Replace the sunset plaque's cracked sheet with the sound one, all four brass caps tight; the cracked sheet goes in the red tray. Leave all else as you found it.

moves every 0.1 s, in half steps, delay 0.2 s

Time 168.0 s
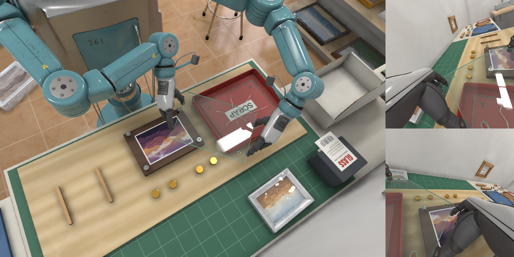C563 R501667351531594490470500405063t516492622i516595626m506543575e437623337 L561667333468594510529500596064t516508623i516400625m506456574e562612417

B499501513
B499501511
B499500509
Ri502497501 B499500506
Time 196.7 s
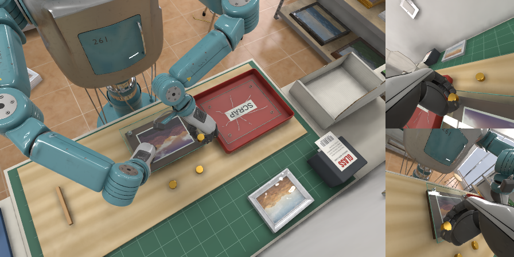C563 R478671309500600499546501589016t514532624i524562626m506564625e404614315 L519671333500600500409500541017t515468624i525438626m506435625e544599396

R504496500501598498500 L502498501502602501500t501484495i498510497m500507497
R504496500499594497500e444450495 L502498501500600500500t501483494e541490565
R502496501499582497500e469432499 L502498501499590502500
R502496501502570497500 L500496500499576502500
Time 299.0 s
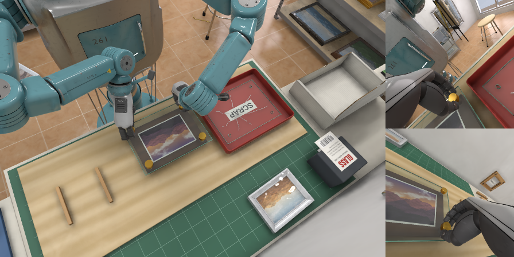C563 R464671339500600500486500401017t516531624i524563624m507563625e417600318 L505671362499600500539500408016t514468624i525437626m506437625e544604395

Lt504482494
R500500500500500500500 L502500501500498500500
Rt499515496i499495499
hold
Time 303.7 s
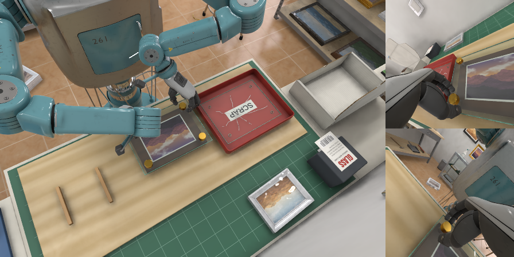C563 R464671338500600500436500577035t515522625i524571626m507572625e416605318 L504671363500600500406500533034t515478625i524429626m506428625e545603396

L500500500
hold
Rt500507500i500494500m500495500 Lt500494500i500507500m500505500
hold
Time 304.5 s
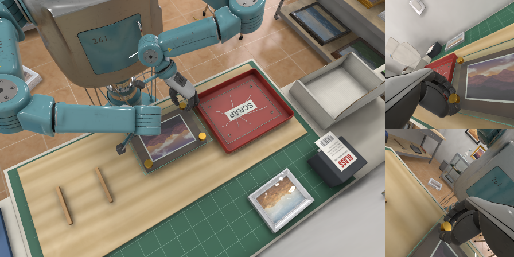C563 R464671338500600500436500577021t515530625i524565626m507567626e415605318 L504671363500600500406500533021t515472625i524436626m506434626e545603396

Ri499496499m499497499 Lt500498499i500504498m500501499
Rt501511497i498493498m499493498 Lt500491498i499508498m500503499
Rt502516495i498489497m499490497 Lt501484496i498511497m500505497
Rt502517494i498489496m500490496 Lt502480494i498512497m500508497
R501500498500512500500 L500500500500512500500i498512496e499480502
R500500500500536500500m500492497 L500500500500536500500e507458512
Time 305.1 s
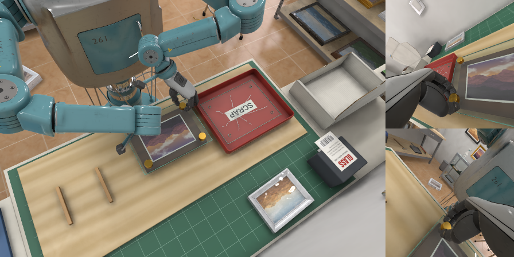C563 R463671338500600500436500577017t515533625i524563626m506565625e415605318 L504671363500600500406500533017t515470625i525438626m506437625e545604396

R498498499500566500500 L501498498500566500500t502485496i498511497m500505498
R498498499500590500500e428498479 L501498498500592500500t502487496i498509497m500504498
R500498500500604500500 L501498498499606502500
R500498500501610498500e403490485 L501498498499610502500t503486496i498510497
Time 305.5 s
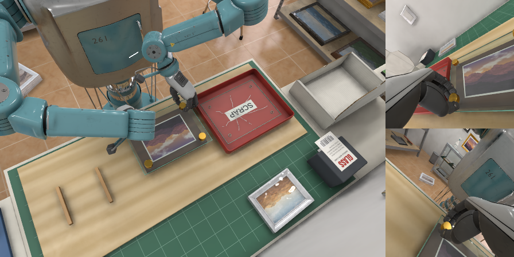C563 R463671338500600499465501594016t515533624i524563625m506565625e406605315 L505671363500600501422500563016t514469625i525438626m506438625e550596403

R502498501501610498500 L498498499500610500500t503484495m500505498
R502498501501608498500e413474498 L498498499500608500500t503482495i497511497m500506498
R502498501501602498500 L498498499502602501500t503481494i497512496
R502498501501592498500e450452508 L499500502501590503500e498450532
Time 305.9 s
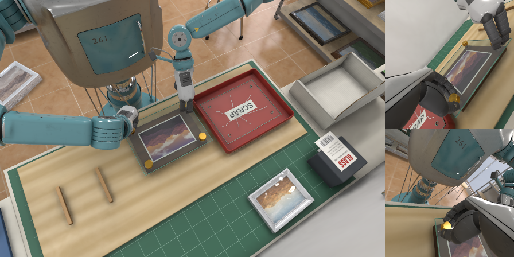C563 R463671338499600499541501591016t515532624i524563625m506564625e387602313 L505671362501600500489500599017t515470624i525438626m506438625e561592423

R501500498501580498500 L498502503501580503500t502482494
R501500498501552498500 L499502502499552502500
R501498498501522498500
hold
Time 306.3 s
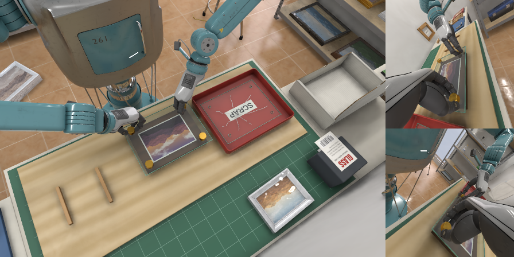C563 R463671338500600499587501550016t514533624i524563625m506565625e380592314 L505671363500600500549500587016t516469624i525437626m506438625e558581425

L500500500
hold
hold
hold
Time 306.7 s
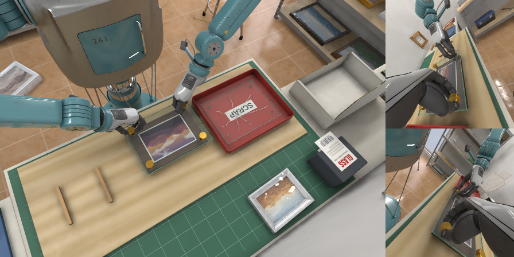C563 R463671338500600500589500546016t514533624i524563625m506565625e380591314 L505671363500600500552500585016t516469624i525438626m506438625e558580425

hold
R502498501
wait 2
R500498500500514500500 L499500502500512500500e488480490
R500498500500528500500t503524491i498488496m500489495e498484503 L499500502500524500500t502475491i497516495m499509496e479468481
R501498503500532500500t504525490i498487496m500488495e493494503 L500500500501528498500t502474490i497517494m499510495e481478481
R501498503500532500500e488506500 L500500500501528498500e497500493
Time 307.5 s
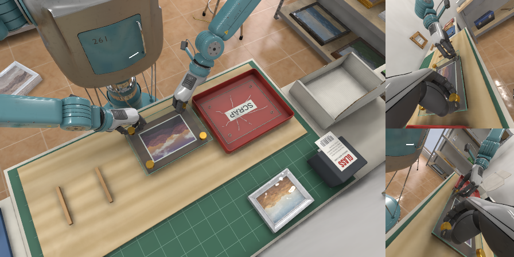C563 R463671338500600500592500540016t514532624i524562625m506565625e380589315 L505671363500600500557500582016t516469624i524438626m506438625e556577423

R500498500500532500500t506525490 L500502500500528500500t502474490
R500498500501532498500 L500502500499528502500
R500498500501522498500 L499500502500520500500
R501498498500510500500
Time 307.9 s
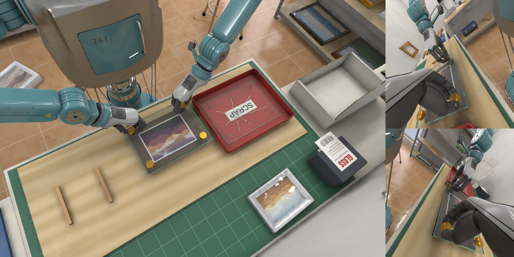C563 R463671338500600499598500519015t512533624i525561625m507565625e377592314 L505671362500600500571500570015t516469624i525438626m505440624e559582425

Rt507525490m499486494
Lm501507497
R500498500
hold
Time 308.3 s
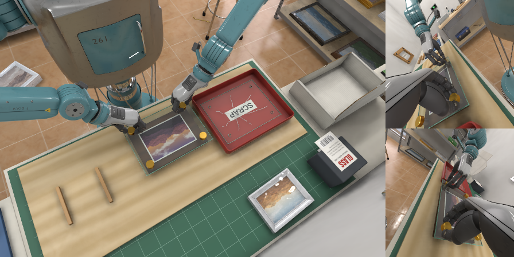C563 R463671338500600500599500512015t512533624i525561625m507565625e377592314 L505671362500600500576500565015t516469624i525438626m505440624e559584425

Rt508525490i496487495
R500498500500510500500 L500500500500510500500e510526507
R500498500500522500500e498506499 L500500500500520500500e518550512
R500498500500528500500 L500500500500526500500
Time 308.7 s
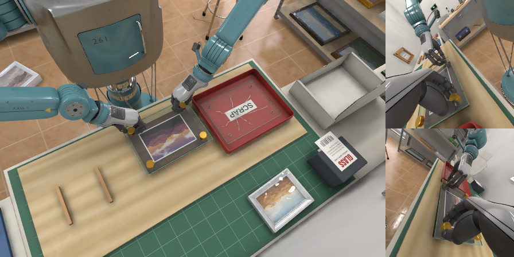C563 R463671338500600500599500511015t513533624i524562625m507565625e377593314 L505671362500600500576500565015t516469624i525438626m506439624e560586426

R500498500500528500500 L500500500500528500500
R500498500500520500500 L499500502500520500500
Lt499474490i496518494
Rt509525490
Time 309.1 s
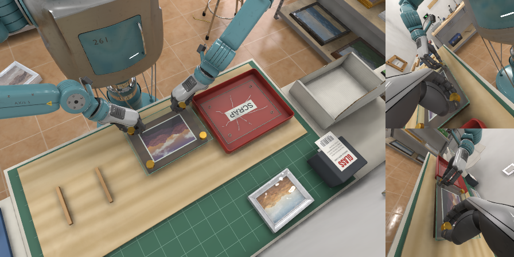C563 R463671339500600500600500493015t513533624i524562625m507565625e377596314 L505671362500600500586500551015t517469624i525437626m507439624e562594427

hold
hold
Rt506516495i498492498m499491497 L502500501500512500500
Rt501503500i500499500m500498500 L502500501500524500500
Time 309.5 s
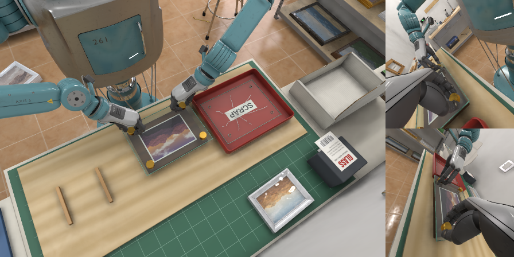C563 R463671339500600500600500491015t513533624i524562625m507565625e377596314 L505671362500600500587500549016t516469624i524437627m507439625e562594427

Rt500499500i500501500m500501500 L500500500500528500500
Rt500499500i500501500m500501500 L500500500500526500500
Rt500498499i499502499m500502499 L500500500500518500500
Rt500498499i499502499m500502499
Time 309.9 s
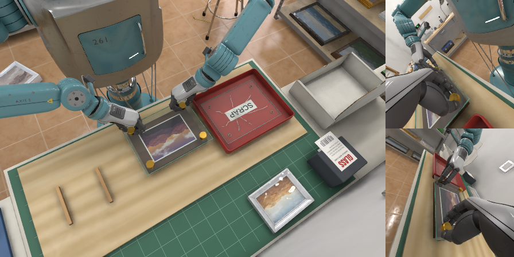C563 R463671339500600500600500491019t512531625i525563626m507567626e377596314 L505671362500600500593500536016t517469624i524437627m507439624e562598425

Rt501492499i499506499m500507499
Rt502493500i500507500m500505500 Lt497474490i497519493
Ri500505500m500501500
R500500500i500501500
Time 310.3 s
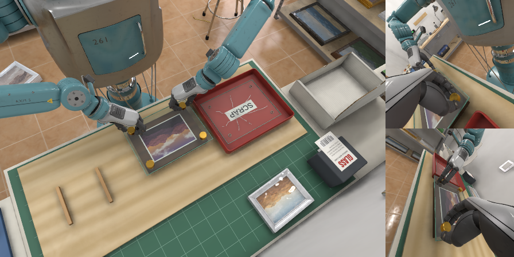C563 R463671338500600500600500491028t513526624i524568625m507571625e377596314 L505671362499600500595501531016t518469624i524437627m507439624e562598425

Rt501496500i500503500m500502500 Lt498480493i498514495m500506498
Rt501495500i500504500m500504500 Lt499493498i499505499m500502499
Lt500501500i500499500m500499500
Lt500501500i500498500m500499500
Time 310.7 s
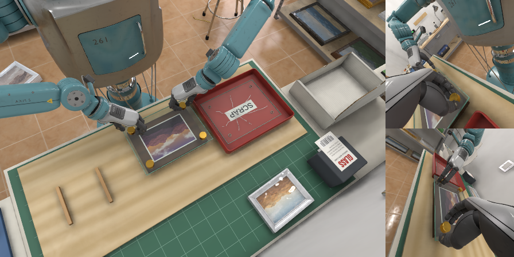C563 R463671338500600500600500491036t515522624i524573625m507573625e377596314 L505671362499600500595501531016t517469624i524437627m507439625e562598425

Lt500501500i500498500m500498500
Lt500502500i500498500m500498500
Lt499505500i499493500m500494500
Lt498510499i499487498m500488500
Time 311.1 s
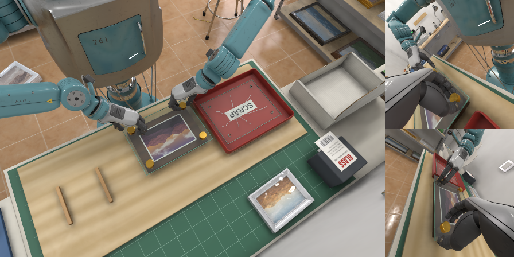C563 R463671338500600500600500491042t515519624i524575625m507575625e377596314 L505671362500600500595500531021t518472625i524435627m507437625e562598424

Lt498509500i500490499
Li500495499
Lt499502500i501500500
hold
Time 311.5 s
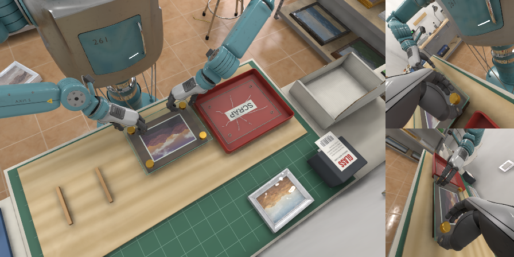C563 R463671338500600500600500491042t515519624i524575625m507575625e377596314 L505671362500600500595500531042t516481625i523424626m507425625e562598424

Li500501500
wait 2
R500478500t500494500i500506500m500506500 L502478501t500506500i500495500m500494500
R498456499501502498500t500488500i500511500m500512500 L503456499500496500500t500511500i500489500m500489500e500472512
R494442491504508491500t500484500i500516500m500516500 L509444501497480508500t500516500i500484500m500484500e508472539
R488444485509518482500t500484500i500515500m500515500 L518444502495460518500t500516500i500484500m500485500e515484562
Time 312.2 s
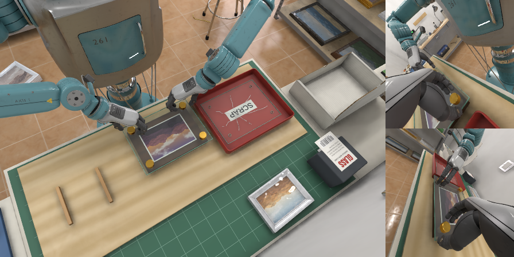C563 R463668338500600500600500491048t515516624i524578625m507578625e376593314 L505668362500600500595501531047t515484624i524422625m507422625e562596426

R484446480514526478500 L527446503494442527500
R483444475516530475500 L531446503493432529500
R481448474517532473500 L533448505492428531500
R479454470518532471500 L536452504491426532500
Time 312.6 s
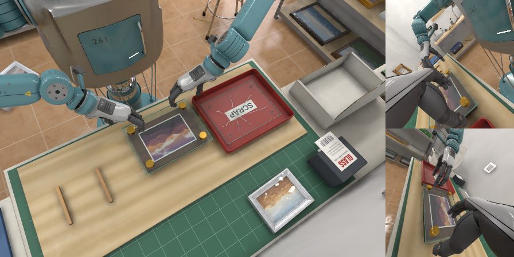C563 R461656335513599507597489477081t515499624i524595625m507595625e362593318 L509657362487599494579514559081t515501624i524405626m507405625e566594442

R473462461522530474500 L546460503498428537500e501522591
R469470452525528476500 L556470503506432542500e498534580
R467478445527528477500 L564478504509434544500e490536570
R465484444527528477500 L567482503509436544500
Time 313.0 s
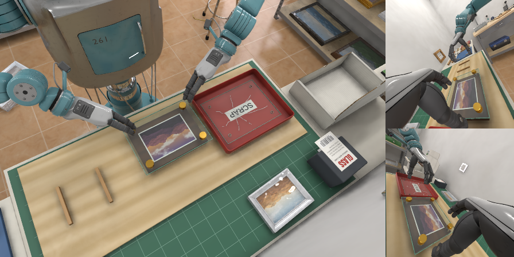C563 R457647328534593516585476453083t515498624i524595625m507596625e346598325 L517647363470593479534531589083t515502624i524404626m507405625e565597462

R465486447524526477500 L564484504508438543500
R469488452519524481500 L554486504508446539500
R481492471512516489500 L534492503505466525500
R493498488
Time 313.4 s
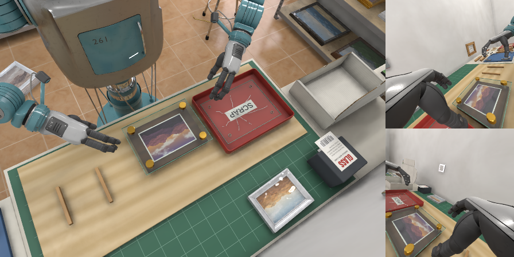C563 R451643317553582523570474433083t515498624i524595625m507596625e336603333 L529643363454582466482528594083t515502624i524404626m507405625e563603473

hold
hold
L500500500
hold
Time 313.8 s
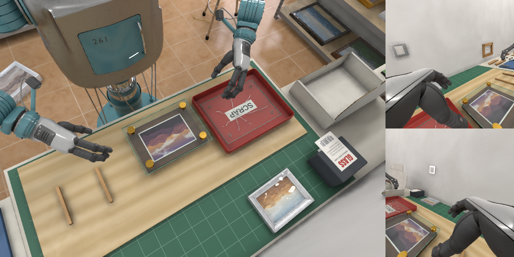C563 R449642315556579524566474429083t515498624i524595625m507596625e335603334 L532642363451579463470525592083t515502624i524404626m507405625e563603474

hold
hold
hold
hold
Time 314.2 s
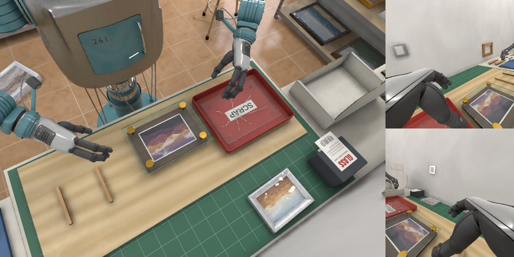C563 R449642315556579524566474429083t515498624i524595625m507596625e335603334 L532642363451579463470525592083t515502624i524404626m507405625e563603474

hold
hold
hold
hold
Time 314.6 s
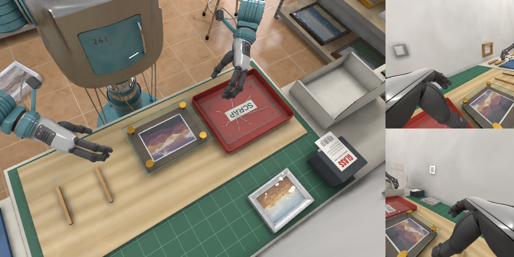C563 R449642315556579524566474429083t515498624i524595625m507596625e335603334 L532642363451579463470525592083t515502624i524404626m507405625e563603474

done
